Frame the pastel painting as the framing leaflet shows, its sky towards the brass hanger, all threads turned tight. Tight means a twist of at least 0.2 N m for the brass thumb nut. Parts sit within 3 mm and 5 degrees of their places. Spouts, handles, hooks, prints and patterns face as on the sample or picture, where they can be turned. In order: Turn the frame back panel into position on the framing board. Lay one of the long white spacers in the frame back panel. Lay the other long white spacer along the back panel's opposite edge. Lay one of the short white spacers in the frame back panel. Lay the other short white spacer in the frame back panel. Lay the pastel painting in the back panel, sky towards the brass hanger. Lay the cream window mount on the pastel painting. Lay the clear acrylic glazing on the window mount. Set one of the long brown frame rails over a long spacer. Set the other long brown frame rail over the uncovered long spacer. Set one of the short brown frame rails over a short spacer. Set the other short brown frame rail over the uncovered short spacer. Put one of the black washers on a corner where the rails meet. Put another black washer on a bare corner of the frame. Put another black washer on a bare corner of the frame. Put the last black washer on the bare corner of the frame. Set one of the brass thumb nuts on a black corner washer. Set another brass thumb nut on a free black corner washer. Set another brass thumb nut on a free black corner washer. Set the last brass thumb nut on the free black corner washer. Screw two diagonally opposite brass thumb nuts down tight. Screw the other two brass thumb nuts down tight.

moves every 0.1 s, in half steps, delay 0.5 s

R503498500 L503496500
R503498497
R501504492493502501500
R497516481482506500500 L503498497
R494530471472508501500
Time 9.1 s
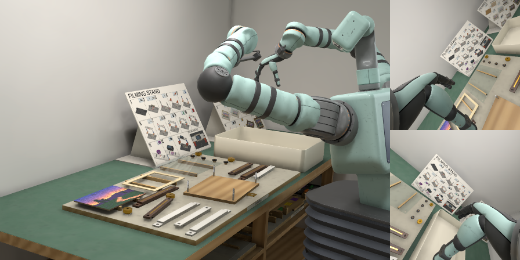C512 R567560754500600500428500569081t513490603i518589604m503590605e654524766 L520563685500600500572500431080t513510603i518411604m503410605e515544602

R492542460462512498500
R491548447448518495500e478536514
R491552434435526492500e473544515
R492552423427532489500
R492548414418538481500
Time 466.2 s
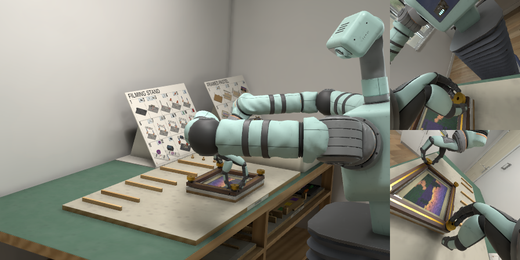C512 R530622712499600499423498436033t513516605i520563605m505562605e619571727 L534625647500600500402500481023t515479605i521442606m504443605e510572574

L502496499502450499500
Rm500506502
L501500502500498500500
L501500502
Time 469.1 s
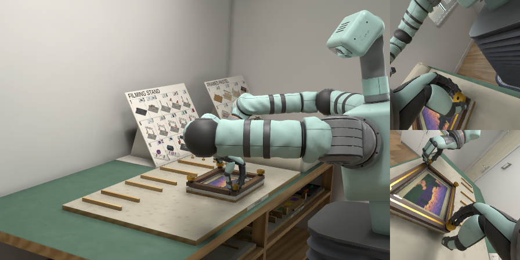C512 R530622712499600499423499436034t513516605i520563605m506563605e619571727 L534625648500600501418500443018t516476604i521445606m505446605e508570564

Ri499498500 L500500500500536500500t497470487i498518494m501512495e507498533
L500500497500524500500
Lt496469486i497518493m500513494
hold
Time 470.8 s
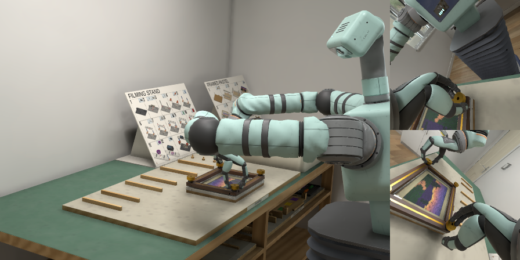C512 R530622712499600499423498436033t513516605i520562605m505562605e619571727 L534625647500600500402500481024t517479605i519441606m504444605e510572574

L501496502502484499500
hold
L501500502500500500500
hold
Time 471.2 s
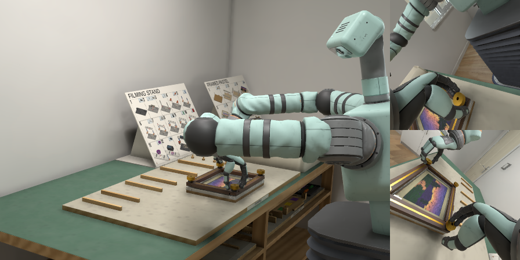C512 R530622712499600499423498436033t513516605i520562606m506562605e619571727 L534625647499600500420499440033t514484605i520438606m505438605e508570564

Ri500498499
Lt500497500i500504500m500503500
Lt500491500i500507500m500508500
Ri499498500 Lt500489500
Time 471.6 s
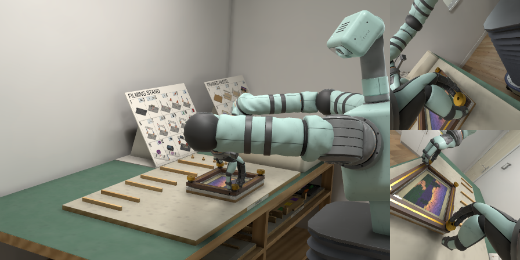C512 R530622712499600499423498436033t513516605i520562606m505562605e619571727 L534625647500600500436500424032t513484605i520438606m505438605e508567561

Lt500495500i500507500
Lt500495499i500505499m500502499
Lt501482493i499511496m500508496
Lt503470487i497516494m499514494
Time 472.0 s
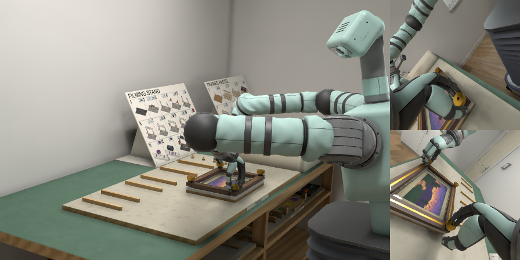C512 R530622712499600499423499436033t513516605i520562605m506562605e619571727 L534625647500600500436500423030t513482605i520440606m505440605e508567561

Lt504466484i497517493m499515493
Li497518493m499515493
hold
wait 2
L500498500500512500500
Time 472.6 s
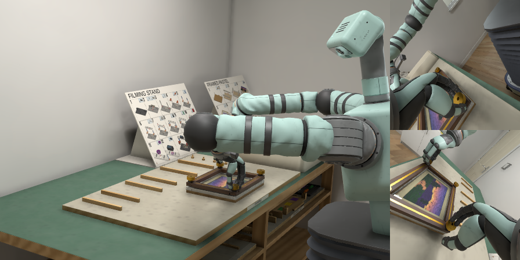C512 R530622712499600499423499436033t513516605i520562605m505562605e619571727 L534625647500600500436500423019t514477604i520445605m505446605e508567561

L500498500500524500500t502469486m501513494
L500498500500526500500
L502498499498526501500t500470487
L502498499498528501500
L503498497500530500500t500471487m499512495
Ri499498501 L505498496500528500500
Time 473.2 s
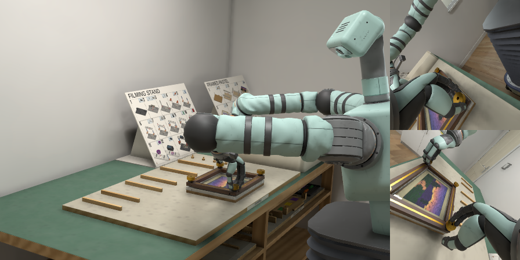C512 R530622712499600499423499436033t513516605i520562605m505562605e619571727 L534625647500600500433500426018t515476604i521445605m504447604e508567561

L502500496500528500500t500471488i497518494m500510496
L502500496500530500500t500472488
L500500497500530500500
L502500499497534500500t499472488
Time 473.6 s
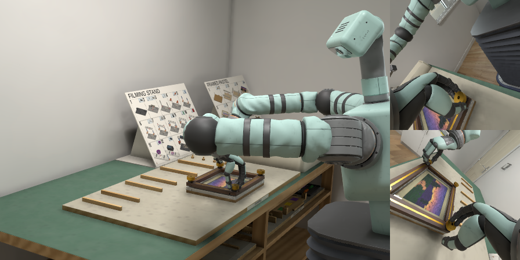C512 R530622712499600499423498436033t513516605i520562605m506562605e619571727 L533625648500600500419500441017t515476604i520444606m505447604e508570565

L500500497497536500500
Ri500498500 L500500497500524500500t496473488i498517494
Ri500498499
hold
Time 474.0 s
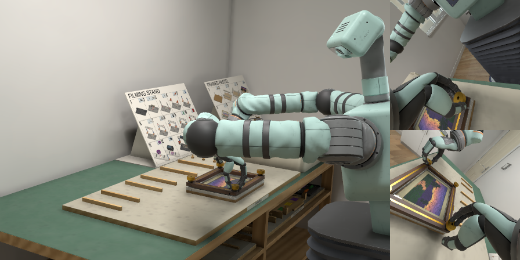C512 R530622712499600499423498436034t513516605i520562606m505563606e619571727 L534625648500600501409500459018t515476604i520444606m505447605e509572569

Lt494473488i499517494
Rm500505502 Lt495479493i499513496m500508497
L500498497t498493498i500504499m500503499
Lt500501500i499499500m500499500
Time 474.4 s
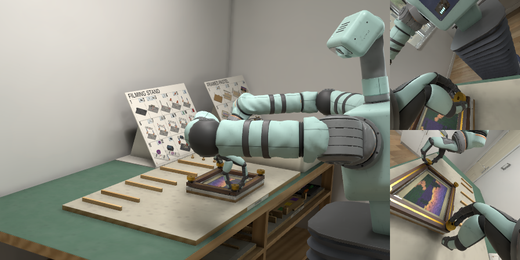C512 R530622712499600499423498436034t513516605i520562606m505563606e619571727 L534625648500600500402500480018t518476604i519445606m505447605e510573574

Ri499498500 L499496496t500501500i499498500
Lt499501500i499498500m500498500
L499498498t499502500i499498500m500498500
L499500498498494501500t499505500i500495500m500495500
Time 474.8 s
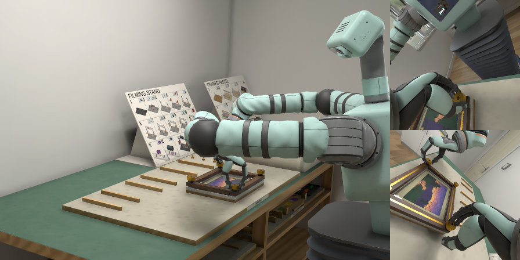C512 R530622712499600499423498436033t513516605i520562605m506562605e619571727 L534625648500600500402500480018t518476604i520445606m505447605e510573574

L500500500498462501500t497505500m500494500e492490472
Rm500504502 L500500500500428500500t496503500i501498499
L499498498502414499500t496501500m500498500
L499498498502418499500
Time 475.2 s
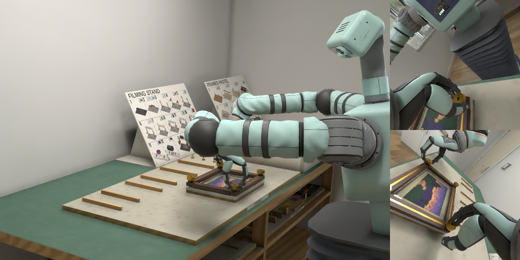C512 R530622712499600499423498436034t513516605i520562605m505563605e619571727 L534625647500600500402500481023t518479604i519442606m505444605e510573574

Ri500498500 L500496500502450499500t498500500
Rm501505502
L501500502500498500500
hold
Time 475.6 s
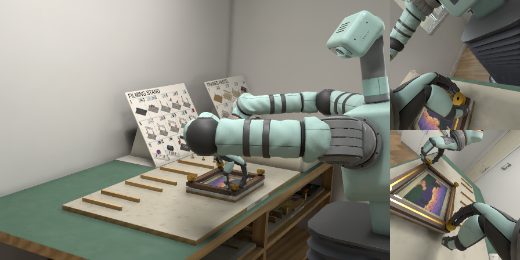C512 R530622712499600499423498436033t513516605i520562605m505562605e619571727 L534625647499600499415499447032t515483604i519438605m505438605e509571568

hold
Lt500497500i500502500m500503500
Lt500492500i500507500m500509500
Lt500496500i501504501m500504500
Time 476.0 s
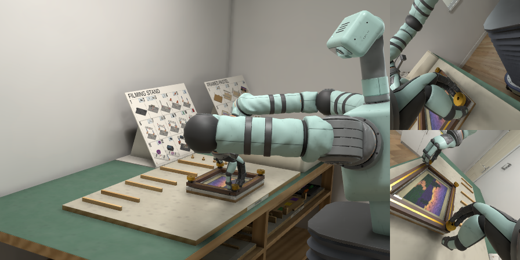C512 R530622712499600499423499436033t513516605i520562605m505562605e619571727 L534625647500600500436500423032t513483604i520439605m505438605e508567560

Lt500491498i500504499m500504498
Lt502480493i499508497m500508496
Lt503469487i498514495m500514494
Ri500499500 Lt503469486i498514495m500514494
Lt503469486i498516495m499514494
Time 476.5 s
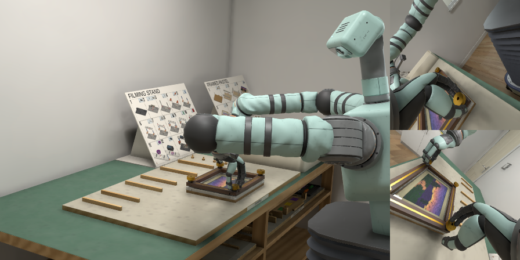C512 R530622712499600499423499436033t513516605i520562605m505562605e619571727 L534625647500600500436500423024t513479604i520442605m505443606e508567560

Lm499514494
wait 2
L501498502500512500500
L501498502500524500500
L501498502500526500500e503506519
L501498502500528500500
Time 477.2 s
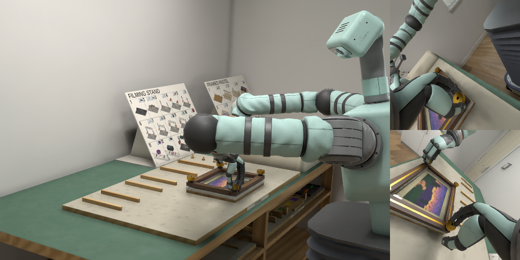C512 R530622712499600499423499436033t513516605i520562605m505562605e619571727 L534625647500600500436500423018t514476604i520444605m504446604e508567560

L503498500500528500500
L502498499500528500500t499469485m501511495
Ri499499501m500506503 L502498499498528501500
L503498497498528501500
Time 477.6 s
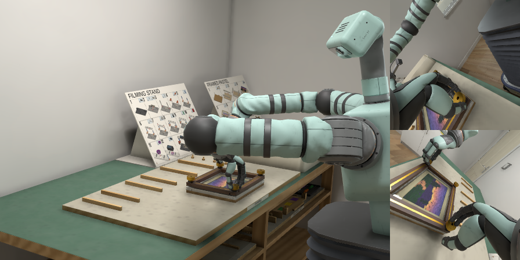C512 R530622712499600499423499436033t513516605i520562605m506562605e619571727 L533625647500600500428500431018t515476604i520444605m504446604e508569562

L505498496500528500500t499470486i498518494m500510496
Rm500505502 L503500495500530500500
L502500496500536500500
L502500499500538500500
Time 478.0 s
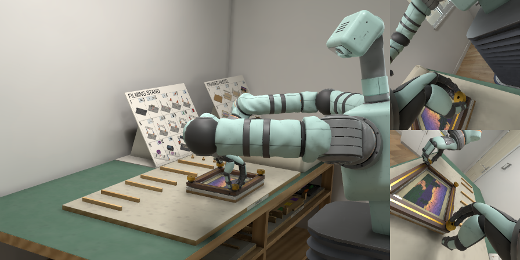C512 R530622712499600499423498436033t513516605i520562605m506562605e619571727 L533625648500600500415500447017t516475604i520443605m504447604e508570565

L500500500498524501500
Ri500499499 L499500498498510501500t496470486
Rm500505501 L500498497
hold
